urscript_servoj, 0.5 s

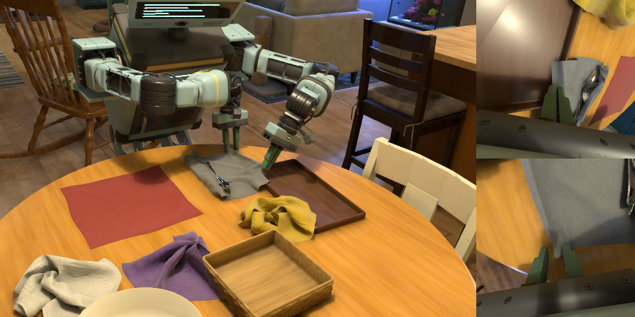R joints 128 -8 -97 110 82 -86 119, 331 109 21, 18 0 -98, 0 -100 0, 24. L joints 115 44 -82 102 101 -67 54, 532 113 51, 0 -50 -86, -1 -86 50, 2. Torso joints 290. Base. Camera 1532 -611 717, -75 47 -47, 51 86 5
servoj([2.2381, -0.1473, -1.7007, 1.9121, 1.4231, -1.5032, 2.0752]) # right
rq_move(199) # right
servoj([2.0154, 0.7642, -1.4348, 1.7802, 1.7604, -1.1768, 0.9480]) # left
rq_move(251) # left
set_torso([0.290])
set_base([0.000, 0.000, 0.0000])

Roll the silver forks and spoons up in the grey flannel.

servoj([2.2848, 0.0011, -1.5743, 1.9903, 1.5232, -1.5434, 1.9990]) # right
rq_move(249) # left
